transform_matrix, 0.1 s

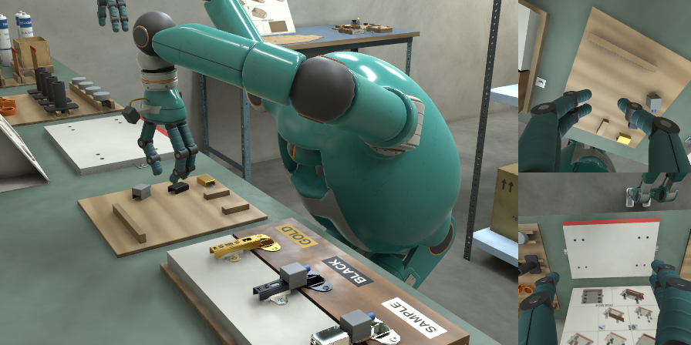R 422 -439 291, 0 0 -100, 0 100 0, 126, tips 0 -75 146, 12 74 147, -12 74 147. L 514 114 93, -1 1 -100, 36 -93 -1, 36, tips 0 27 146, 12 -26 146, -12 -26 146. Base. Camera 867 1034 447, -47 -81 -35, -86 51 -2
right matrix: -1.000 0.001 0.001 0.422 0.001 1.000 -0.001 -0.439 -0.001 -0.001 -1.000 0.291; gripper: 0.126; thumb: 0.000 -0.075 0.146; index: 0.012 0.074 0.147; middle: -0.012 0.074 0.147
left matrix: 0.933 0.360 -0.012 0.514 0.360 -0.933 0.005 0.114 -0.009 -0.009 -1.000 0.093; gripper: 0.036; thumb: 0.000 0.027 0.146; index: 0.012 -0.026 0.146; middle: -0.012 -0.026 0.146
base: 0.000 0.000 0.000

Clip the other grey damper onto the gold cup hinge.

right matrix: -1.000 0.001 0.002 0.422 0.001 1.000 0.000 -0.439 -0.002 0.000 -1.000 0.291
left matrix: 0.905 0.425 -0.003 0.520 0.425 -0.905 0.002 0.052 -0.002 -0.003 -1.000 0.087; index: 0.012 -0.025 0.146
